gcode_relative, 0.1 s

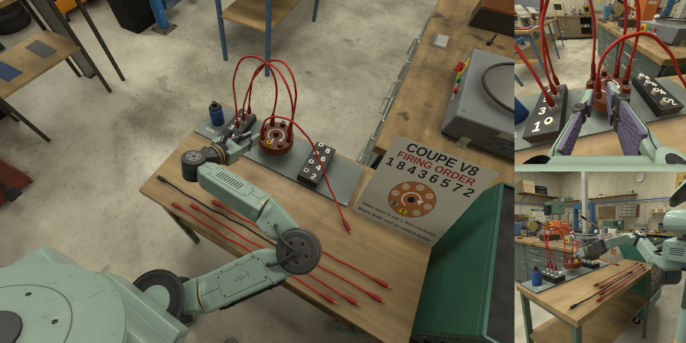R 761 94 164, 91 -18 -37, -19 -98 1, 21. Base. Camera 320 -214 851, 42 27 -86, 53 -85 -1

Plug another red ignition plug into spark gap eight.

G91 G1 X-5.2 Y-23.6 Z0.9 A0.9 B3.9 C3.2 S26.9
